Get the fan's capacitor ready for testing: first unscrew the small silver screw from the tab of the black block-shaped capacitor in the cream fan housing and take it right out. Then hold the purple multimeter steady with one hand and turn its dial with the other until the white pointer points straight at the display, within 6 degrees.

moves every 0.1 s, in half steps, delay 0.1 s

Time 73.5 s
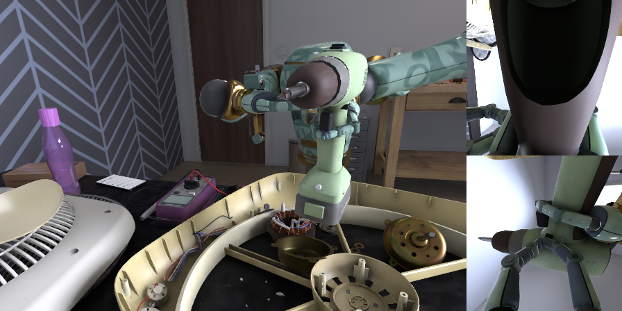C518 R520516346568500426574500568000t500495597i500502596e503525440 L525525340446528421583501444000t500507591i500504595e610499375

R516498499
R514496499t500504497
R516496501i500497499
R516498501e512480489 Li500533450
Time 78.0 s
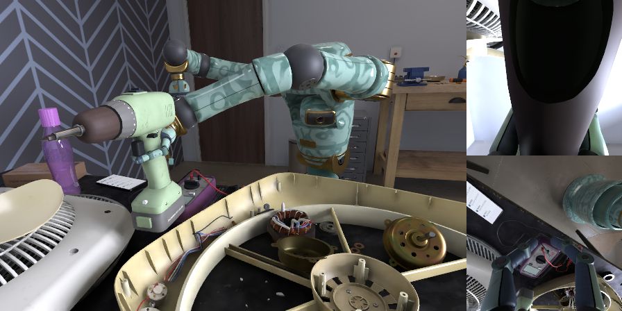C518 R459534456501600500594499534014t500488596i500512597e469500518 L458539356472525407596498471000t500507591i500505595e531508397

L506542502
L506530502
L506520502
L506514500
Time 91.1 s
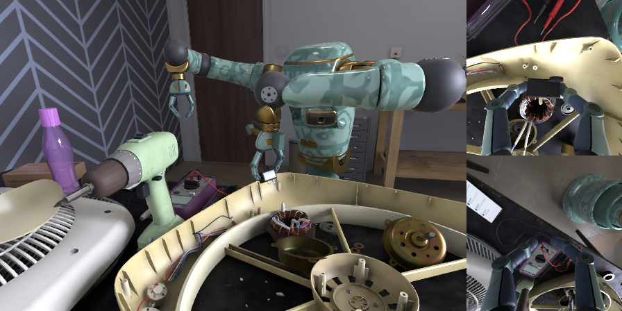C518 R459534456501600500594499534014t500488596i500512597e469499518 L513556392498599510583496556029t500520596i500480597e575512369

L507496560471488477500
L506500556471488477500
L506500552473488477500
L506498552473488477500
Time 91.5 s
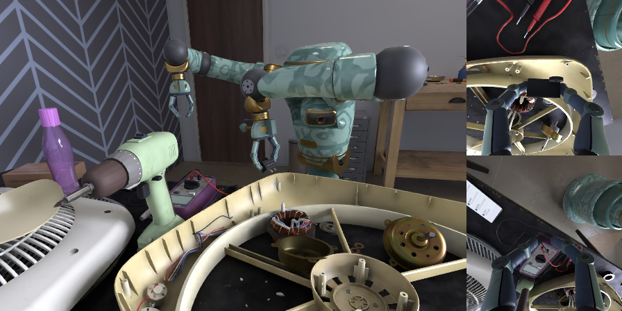C518 R459534456501600500594499534014t500488596i500512597e469498518 L514555403515598489577495564029t500520596i500480597e561508373

L506498552471488477500e426474539
Re500498498 L506502554471488477500e426460551
L508508556473488477500e427462561
L508528548473488479500e431488561
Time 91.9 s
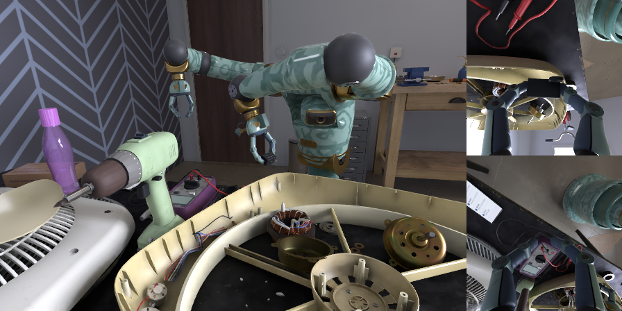C518 R459534456501600500594499534014t500488596i500512597e470498518 L516556415534589470570497572029t500520596i500480597e544501385

L506550538477490483500e437508559
L503562522485492489500e454522542
L502562506494496494500e471528523
L504552500498500498500e484534511
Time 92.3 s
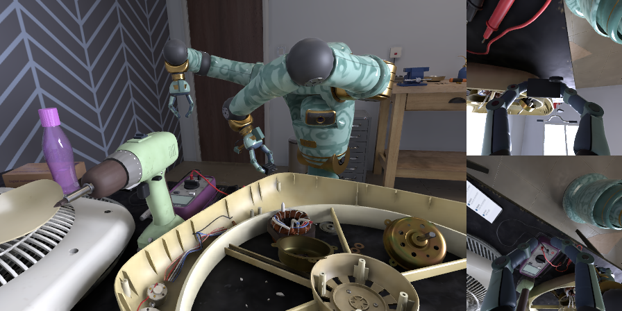C518 R459534456501600500594499534014t500488596i500512597e470498518 L516569420545581462565500576029t500520596i500480597e534504394

L504538500e492530502
L502520500e494516504
L502506500
hold
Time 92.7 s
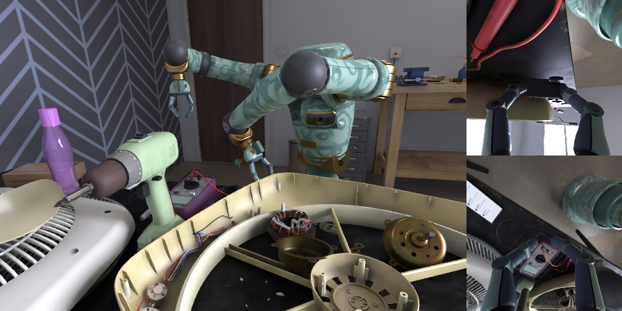C518 R459534456501600500594500534014t500488596i500512597e470498518 L516574420544581461566500575029t500520596i500480597e533508395

hold
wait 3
L504498498
hold
hold
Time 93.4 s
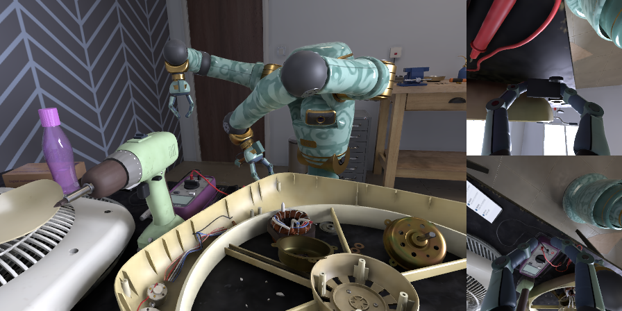C518 R459534456501600500594499534014t500488596i500512597e470498518 L517574420544581462566500575029t500520596i500480597e533508394

hold
L500506498498498496500
L496514494494498494500
L496518494494500494500
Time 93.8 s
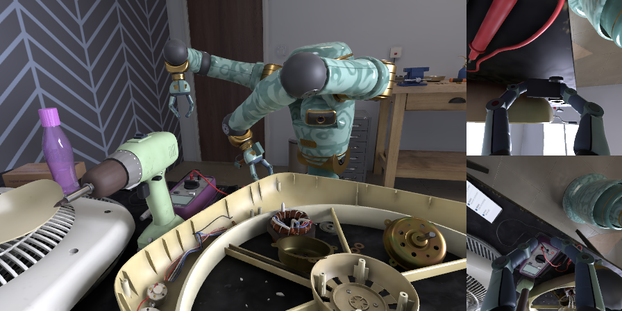C518 R459534456501600500594499534014t500488596i500512597e470498518 L516576419547579460565500576029t500520596i500480597e532509395

L498518494494500494500
L500516496
L502512500
L502510500
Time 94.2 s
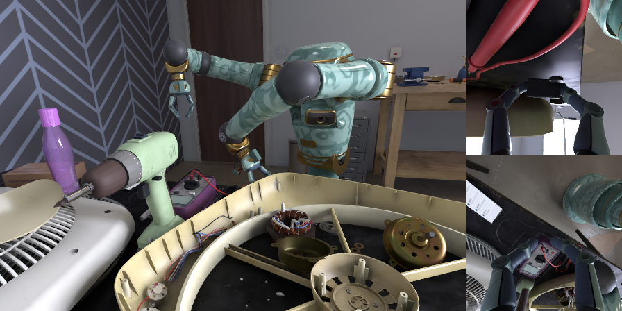C518 R459534456501600500594499534014t500488596i500512597e470498518 L515579418549577458565500576029t500520596i500480597e531512397

L502508500
hold
hold
hold
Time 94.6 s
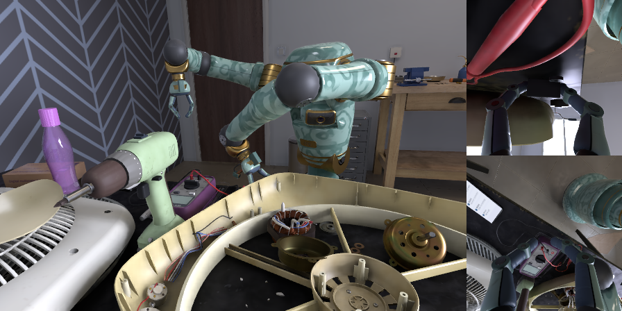C518 R459534456501600500594499534014t500488596i500512597e470498518 L515580418549577458565500576029t500520596i500480597e530513397

L502500500t500494499i500510498
Lt500500499i500501500
L504500500t500502500i500498500
Lt500504500i500496500
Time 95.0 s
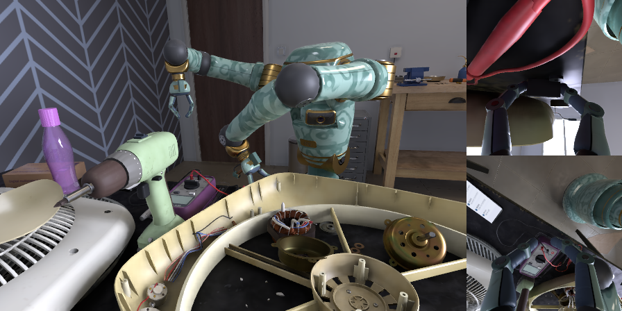C518 R459534456501600500594499534014t500488596i500512597e470498518 L515581418549577458565500576032t500521596i500478597e530513397

Lt500508500i500492500
L502498500t500508500
L500490502t500505500i500495500
L498478504
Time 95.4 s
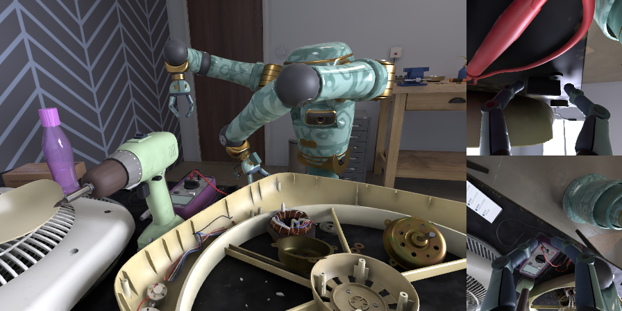C518 R459534456501600500594499534014t500488596i500512597e470498518 L515580418549577458565500576047t500529596i500471597e530513397

L498470506
L496464508
L494456508
L494452510
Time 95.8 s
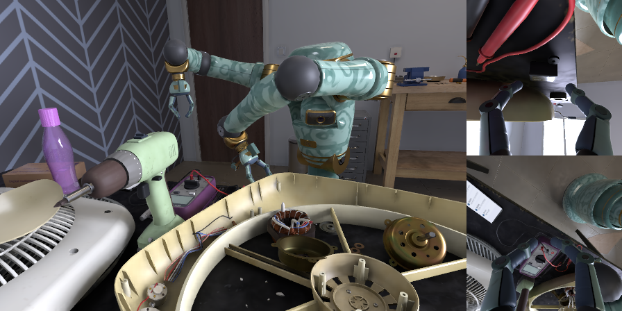C518 R459534456501600500594499534014t500488596i500512597e470498518 L514572420549577458565500576047t500529596i500471597e530508398

L498468506
hold
L502498500
hold
hold
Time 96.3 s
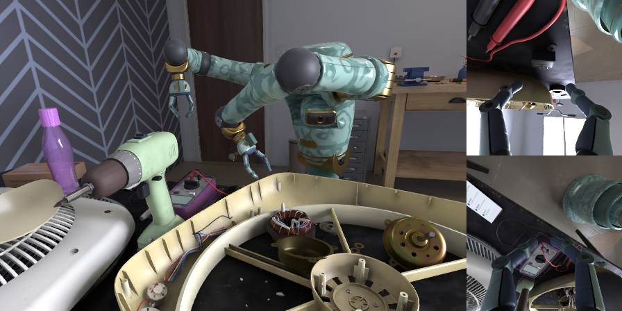C518 R459534456501600500594499534014t500488596i500512597e470498518 L513568421549577458565500576048t500530597i500470597e531506398

Lt500503501i500497501
Lt500510502i500491501
Lt500516501i500484501
Lt500516499i500483499
Lt500511498
hold
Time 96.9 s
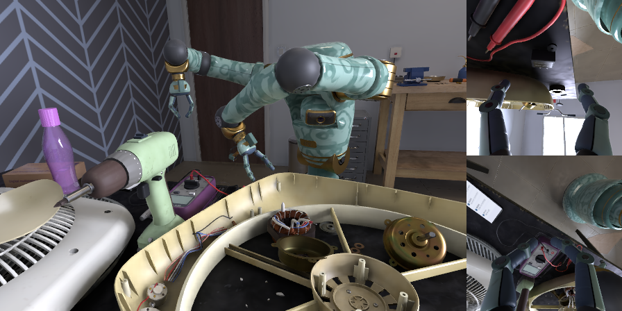C518 R459534456501600500594499534014t500488596i500512597e470498518 L513568421549577458565500576083t500547597i500453598e531506398

hold
Lt500501500
L502498500500498500500t500497501i500506500
L502490500502484504500t500487495i500512495
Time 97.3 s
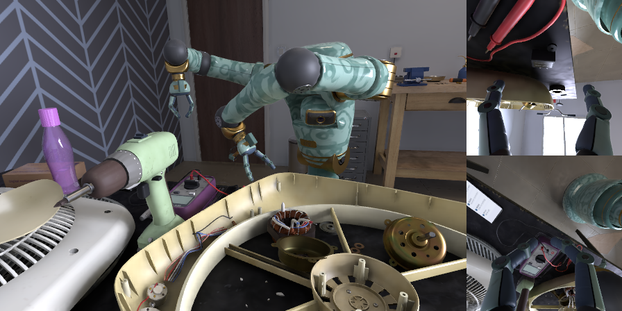C518 R459534456501600500594499534014t500488596i500512597e470498518 L513568421549577458565500576083t500549596i500452597e531506398

L502480498506472508500t500488495
L504476496507466512500t500490492i500512490
L504476498507464512500t500489490i500511490
L502476500507464512500t500488493i500511493
